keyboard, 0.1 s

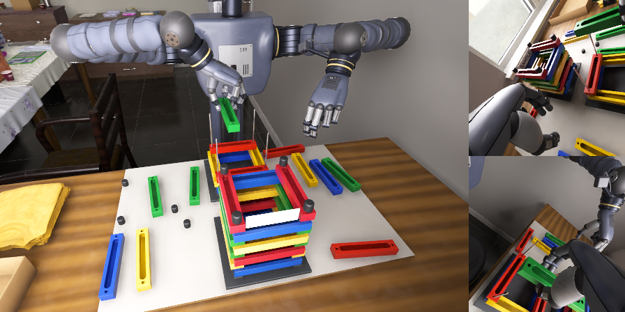R -24 320 641, -1 100 0, 97 1 23, 23, tips 15 28 124, 23 66 125, 6 66 125, -10 42 56, -22 42 51. L 204 352 576, 0 100 -1, 53 1 85, 36, tips 15 -21 124, 24 -72 126, 6 -72 125, -10 -40 66, -22 -39 60. Base. Camera 564, 0 61 79, 100 0 0

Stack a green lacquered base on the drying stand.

R> d23 f1 w4 x15 L> d2 w1 e1
